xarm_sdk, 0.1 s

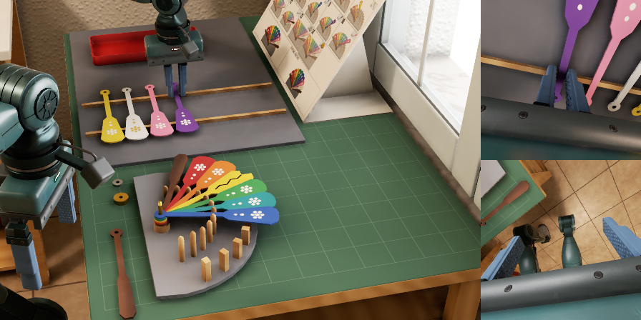R 385 -158 196, 0 0 -100, 0 -100 0, 110. L 381 518 28, 0 1 -100, -92 -38 -1, 14. Base. Camera 715 -800 808, -12 81 -58, 99 15 0
right.set_servo_cartesian([385.4, -158.3, 196.3, -179.9, 0.0, 0.0])
right.set_gripper_position(850)
left.set_servo_cartesian([381.5, 517.8, 28.1, -179.6, 0.5, -67.7])
left.set_gripper_position(111)
base.move(0.0, 0.0, 0.0)

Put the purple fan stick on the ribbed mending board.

right.set_servo_cartesian([385.4, -158.1, 196.5, -179.9, 0.0, 0.0])
left.set_servo_cartesian([380.0, 516.9, 26.0, -180.0, 0.5, -67.6])
left.set_gripper_position(168)
base.move(0.1, -0.1, 0.0)
